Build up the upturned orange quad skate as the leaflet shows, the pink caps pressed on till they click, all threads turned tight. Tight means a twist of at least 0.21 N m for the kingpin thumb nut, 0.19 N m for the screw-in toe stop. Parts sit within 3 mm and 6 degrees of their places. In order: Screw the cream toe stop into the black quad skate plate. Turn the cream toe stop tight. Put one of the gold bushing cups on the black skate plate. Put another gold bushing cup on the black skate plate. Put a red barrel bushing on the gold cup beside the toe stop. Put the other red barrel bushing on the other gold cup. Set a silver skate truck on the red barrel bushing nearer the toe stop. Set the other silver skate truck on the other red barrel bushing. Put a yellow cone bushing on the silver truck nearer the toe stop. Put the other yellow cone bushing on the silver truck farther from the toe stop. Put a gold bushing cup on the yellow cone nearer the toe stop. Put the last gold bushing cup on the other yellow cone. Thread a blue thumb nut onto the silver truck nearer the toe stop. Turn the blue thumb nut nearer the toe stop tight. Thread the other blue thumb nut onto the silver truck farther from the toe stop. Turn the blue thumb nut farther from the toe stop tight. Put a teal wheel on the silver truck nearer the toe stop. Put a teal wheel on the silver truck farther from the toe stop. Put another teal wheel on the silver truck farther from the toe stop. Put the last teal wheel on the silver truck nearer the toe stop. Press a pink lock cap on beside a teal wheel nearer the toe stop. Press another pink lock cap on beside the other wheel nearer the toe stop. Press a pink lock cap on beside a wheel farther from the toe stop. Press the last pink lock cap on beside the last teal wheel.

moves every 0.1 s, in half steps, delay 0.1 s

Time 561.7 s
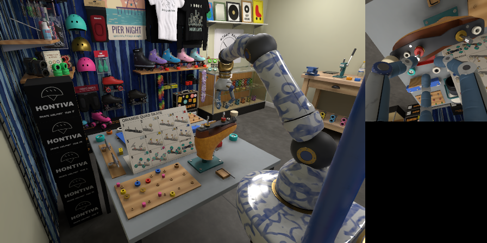C523 R552581493500600500403500523033t500475647i521512647m479512646e563508414

R388504448500420500500
R388524442500424500500
R390532439500428500500
R392536439500432500500
R394542439498434502500
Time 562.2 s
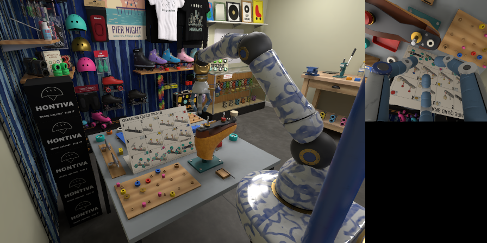C523 R522584479501600500412501452034t500475647i521512647m479512646e556507407

R398546437498434502500e462518485
R402550437500436502500
R402554435500438502500
R406558435500440502500
R412564435500442502500
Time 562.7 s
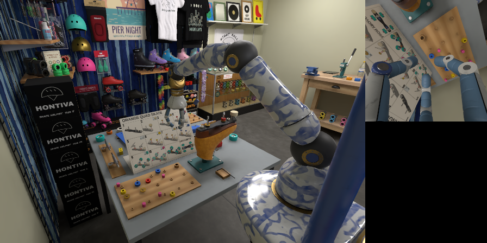C523 R493598463501600500455500411034t500475647i521512647m479513646e545513404

R414570435500442502500
R418576439500444502500
R424582440500446502500
R432592444500448502500e452560492
R440600450500452502500
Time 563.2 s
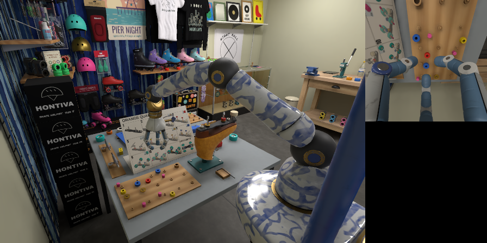C523 R470619447500600500508500400034t500475647i521512647m479513646e533525403

R453606461500458502500
R467604473500466502500
R484586487500476502500
R494564494500486502500
R500532500500494502500
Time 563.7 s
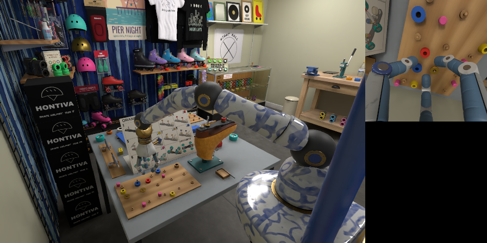C523 R460645439500600500540499408034t500475647i521512647m479513646e523543404

hold
hold
hold
R500500502
hold
R500512500
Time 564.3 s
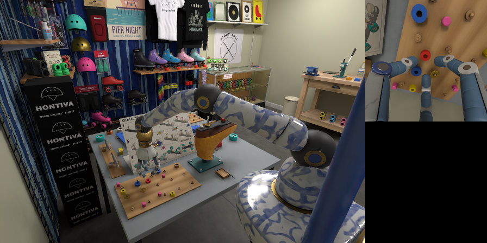C523 R460647439500600500541500409034t500475647i521512647m479513646e523546404

R500534500
R498548502
R498546502
R500534500
R502524500
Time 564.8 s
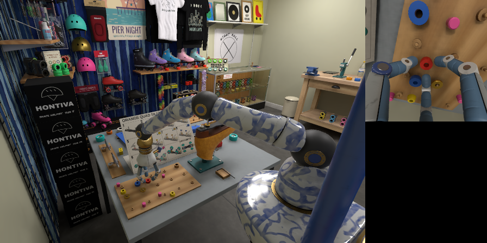C523 R460657439500600499541499409034t500475647i521512647m479513646e521552405

R500512500
hold
hold
Rt500505500i496497500m504498500
hold
Rt500505500m504498500
